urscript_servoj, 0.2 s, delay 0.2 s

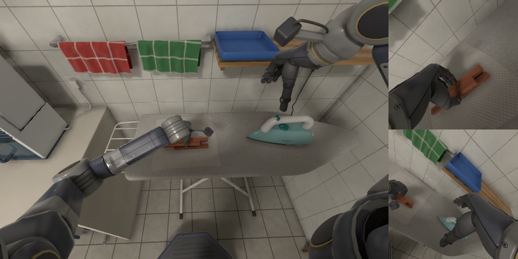R joints 58 95 -45 110 -99 107 -134, 433 -238 1244, 0 0 -100, 100 0 0, 96, tips 15 -12 123, 21 106 124, 4 106 125, -13 107 122, -28 104 102. L joints 18 53 -78 91 21 -80 57, 521 0 932, 0 0 -100, -99 14 0, 31, tips 15 -20 124, 21 -67 125, 5 -66 125, -13 -63 122, -28 -90 109. Torso joints 636. Base. Camera 111 -6 1493, 64 -4 -77, -7 -100 0
servoj([1.0166, 1.6583, -0.7799, 1.9260, -1.7306, 1.8719, -2.3320]) # right
rq_move(0) # right
set_thumb([0.015, -0.012, 0.123]) # right
set_index([0.021, 0.106, 0.124]) # right
set_middle([0.004, 0.106, 0.125]) # right
set_ring([-0.013, 0.107, 0.122]) # right
set_little([-0.028, 0.104, 0.102]) # right
servoj([0.3197, 0.9235, -1.3530, 1.5922, 0.3725, -1.3955, 0.9958]) # left
rq_move(172) # left
set_thumb([0.015, -0.020, 0.124]) # left
set_index([0.021, -0.067, 0.125]) # left
set_middle([0.005, -0.066, 0.125]) # left
set_ring([-0.013, -0.063, 0.122]) # left
set_little([-0.028, -0.090, 0.109]) # left
set_torso([0.636])
set_base([0.000, 0.000, 0.0000])

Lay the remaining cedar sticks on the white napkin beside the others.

servoj([1.0176, 1.6550, -0.7824, 1.9294, -1.7330, 1.8701, -2.3314]) # right
servoj([0.3310, 0.9171, -1.3700, 1.5931, 0.3518, -1.4088, 1.0419]) # left
rq_move(211) # left
set_thumb([0.015, -0.035, 0.121]) # left
set_index([0.020, -0.060, 0.123]) # left
set_middle([0.005, -0.061, 0.124]) # left
set_ring([-0.012, -0.060, 0.121]) # left
set_torso([0.638])
set_base([0.000, 0.000, 0.0002])
